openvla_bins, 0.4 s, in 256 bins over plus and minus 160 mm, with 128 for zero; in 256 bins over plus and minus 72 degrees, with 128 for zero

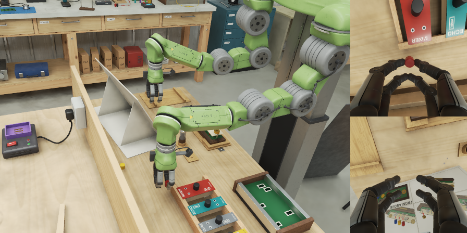R -97 -88 1427, -8 83 54, 28 54 -79, 33, tips 18 -24 146, 18 24 147, -18 24 147, -18 -24 147. L -43 224 1050, -9 84 54, 22 54 -81, 15, tips 18 17 147, 18 -14 146, -18 -7 146, -18 4 146. Base. Camera 837, 8 -84 -54

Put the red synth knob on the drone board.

128 128 128 128 128 128 66 128 128 128 128 128 128 128 128 128 128 128 128 160 74 169 130 111 117 1 128 128 128 128 128 128 128 128 128 128 128 128 128 128 128
